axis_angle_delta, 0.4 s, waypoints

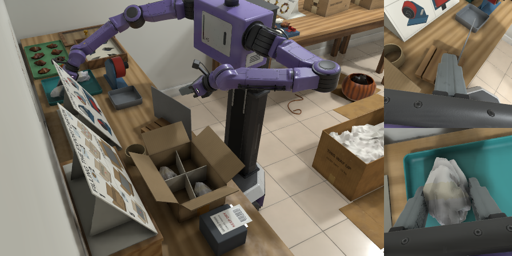R 709 -512 38, 57 -7 -82, -13 -99 0, 61. L 415 153 266, 33 -77 -54, -92 -40 0, 0. Base. Camera 1086 1106 1013, -47 -62 -62, -80 60 0

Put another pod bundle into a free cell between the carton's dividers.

right position: -3.5 2.0 6.3; rotation: -0.15 0.80 0.58 2.5; gripper: 5.9
left position: 0.0 0.0 0.0; rotation: -0.90 -0.28 -0.32 0.1
base: 0.0 0.0 0.0
